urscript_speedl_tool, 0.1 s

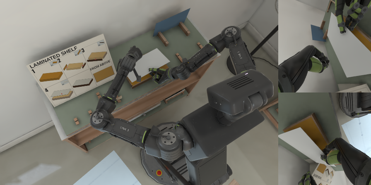R 128 1108 589, -86 19 47, 9 97 -23, 0, tips 15 41 124, 23 51 126, 7 52 125, -10 43 56, -22 41 51. L 8 1060 650, -36 82 44, -76 1 -65, 0, tips 15 -41 123, 24 -50 126, 6 -49 125, -10 -41 61, -22 -40 55. Base. Camera 1222, 5 93 37, 100 -5 0

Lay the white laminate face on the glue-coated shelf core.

speedl(in_tool([0.011, 0.036, 0.008, 0.01, 0.03, 0.11]), a=5) # right
rq_move(255) # right
set_thumb([0.000, 0.000, 0.000]) # right
set_index([0.000, 0.000, 0.000]) # right
set_middle([0.000, 0.000, 0.000]) # right
set_ring([0.000, 0.000, 0.000]) # right
set_little([0.000, 0.000, 0.000]) # right
speedl(in_tool([0.080, -0.115, 0.096, -0.03, -0.06, -0.08]), a=5) # left
rq_move(255) # left
set_thumb([0.000, 0.000, 0.000]) # left
set_index([0.000, 0.000, 0.000]) # left
set_middle([0.000, 0.000, 0.000]) # left
set_ring([0.000, 0.000, 0.000]) # left
set_little([0.000, 0.000, 0.000]) # left
set_base([0.000, 0.000, 0.00])
